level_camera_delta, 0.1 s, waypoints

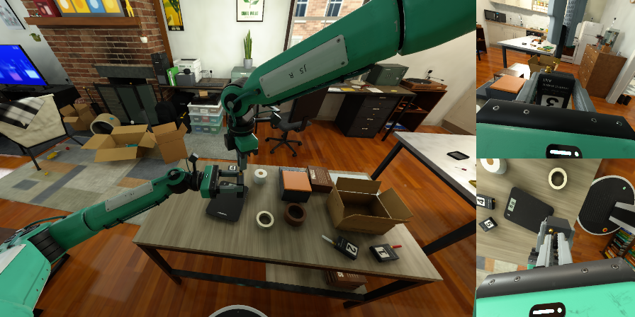R 12 333 365, 3 100 1, 36 0 -93, 9. L 4 404 359, 100 0 -1, -1 0 -100, 54. Base. Head 0 40. Camera 709, 0 65 76, 100 0 0

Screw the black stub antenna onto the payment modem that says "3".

R498501503500420500498 L500499500501501501490 B500500500 E501500
